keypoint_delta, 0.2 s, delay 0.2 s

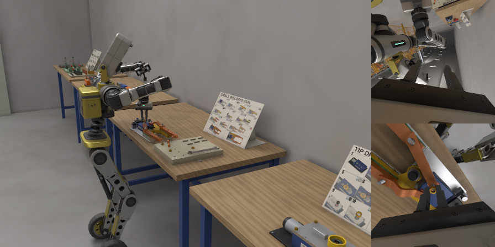R -280 713 2343, 0 100 0, -100 0 0, 16. L -293 421 2529, 20 6 -98, 89 -43 16, 56. Base. Camera 1664, 0 30 95, 100 0 0

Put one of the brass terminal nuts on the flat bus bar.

R499511500485501500517501500 L500500500 B500500500
